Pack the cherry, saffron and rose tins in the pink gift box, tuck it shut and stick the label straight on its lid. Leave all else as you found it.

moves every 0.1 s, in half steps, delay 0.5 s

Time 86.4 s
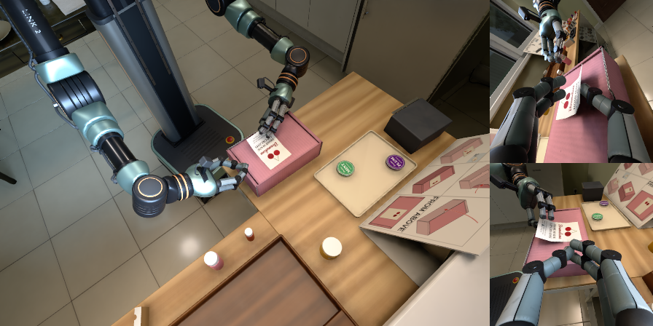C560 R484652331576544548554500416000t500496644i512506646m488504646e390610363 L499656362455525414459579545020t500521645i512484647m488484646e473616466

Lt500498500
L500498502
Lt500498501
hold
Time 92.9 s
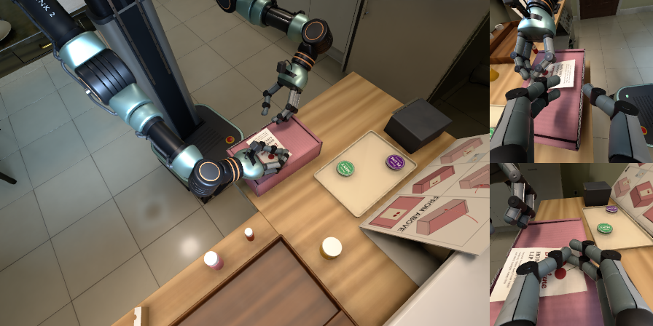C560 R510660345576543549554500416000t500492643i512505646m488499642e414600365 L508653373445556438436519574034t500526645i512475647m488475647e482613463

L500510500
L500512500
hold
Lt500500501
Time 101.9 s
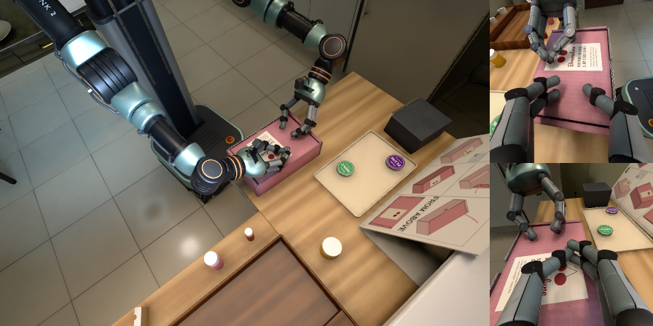C560 R511660346576543548554499416000t500496644i512501645m488501645e414601365 L518661367448560439435519574033t500526646i512475646m488475647e492605454

R479512506
R495512516 Lt500502500
R513512519
R524512524i500499499 Lm500499500
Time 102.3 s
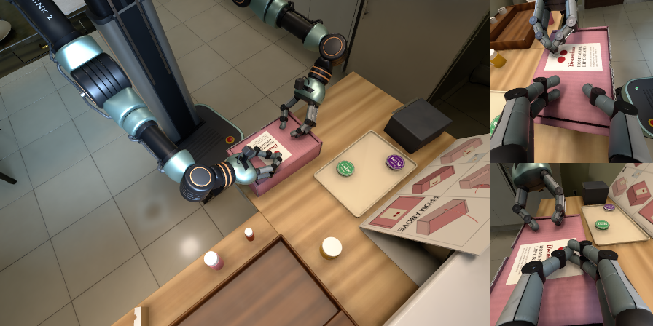C560 R505660341576542548554499416000t500494645i512503646m488502646e410602364 L518661367448560439435519574033t500526646i512475646m488475647e492605454

R526510522t500501499 Lt500502501m500498501
R517510517m500500501
R507510511
hold
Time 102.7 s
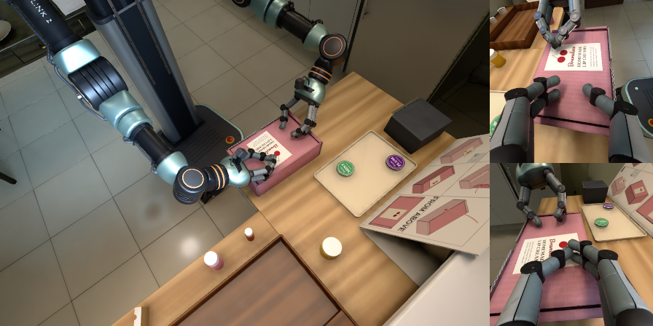C560 R502660340577543548554499416000t500494644i512503646m488506647e407605365 L518661367448560439435519574034t500526646i512475646m488475647e493605454

Rt500502500i500499500
hold
hold
R494482502 L504484506
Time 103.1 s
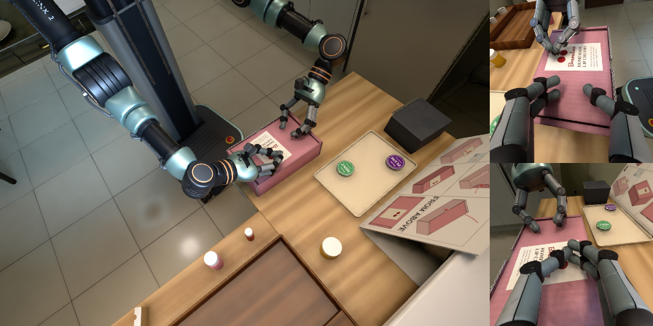C560 R507660344576543548554499416000t500493644i512502646m488501644e410603366 L518661367449560439435520574034t500526645i512475646m488475646e492605454

R482456495m500502502 L515458515t500507501i500495500m500493500
R457438479t500494501i500507501m500508502 L536440533t500508500i500492500m500491500
R430440467t500481501i500520501m500520501 L552440552m500493499
R417444460t500475501i500528501m500527501 L566442561t500503499m500497499
R417448456t500478500i500524500m500523500 L570448559
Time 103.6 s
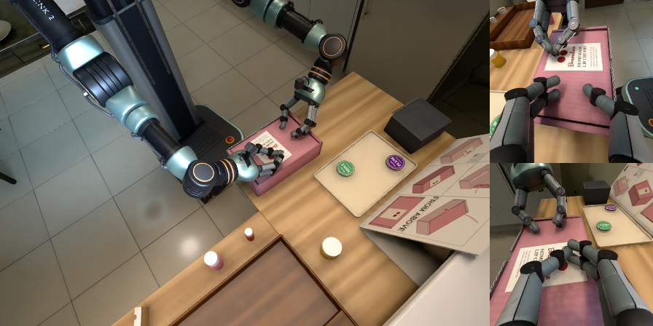C560 R507660344576543548554500416000t500493645i512502646m488502645e411603366 L518661367449560439435519574034t500526646i512475646m488475647e492605454

R421452456 L570452557
R425456458i500507499 L564456555
R452470474 L539470535
R477486490 L515486517
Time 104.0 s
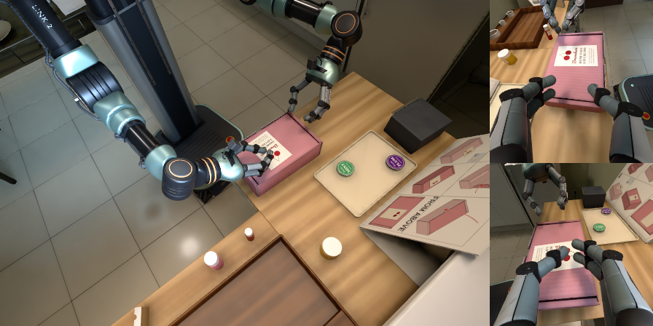C560 R497648338576544548554500416014t500483646i512513647m488514647e400609368 L528650375449561439435519574050t500534646i512468646m488467647e495606460

hold
R498498500 L500498502
hold
hold
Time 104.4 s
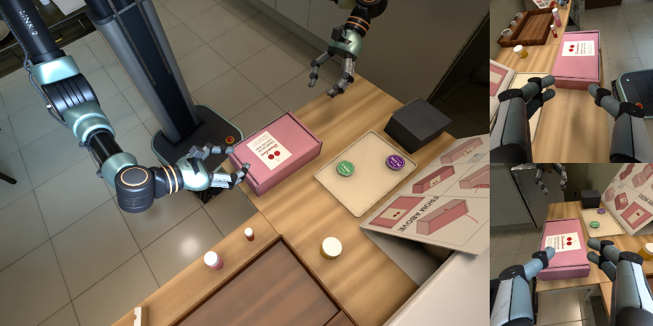C560 R481639329576544548554500416049t500466646i512532647m488532647e386610363 L542640386449561439435519574050t500534645i512467646m488467646e506601467

hold
hold
hold
hold
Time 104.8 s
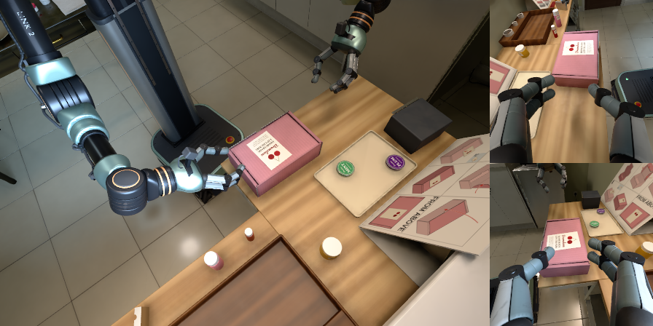C560 R479638328576544548554500416050t500466646i512533646m488533647e384610361 L543639387449561439435519574050t500534645i512467646m488467646e507600468

hold
hold
hold
hold
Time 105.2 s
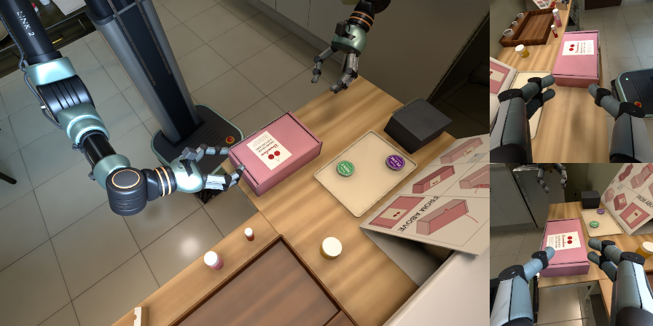C560 R479638328576543548554500416050t500466646i512533646m488533647e384610361 L543639387449561439435519574050t500534645i512467646m488467646e507600468

hold
hold
hold
hold
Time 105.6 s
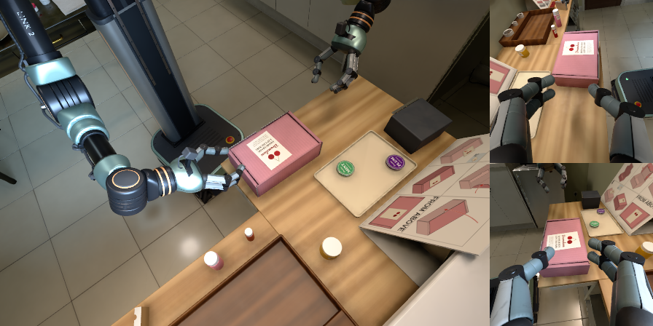C560 R479638328576543548554500416050t500466646i512533646m488533647e384610361 L543639387449561439435519574050t500534645i512467646m488467646e507600468

done
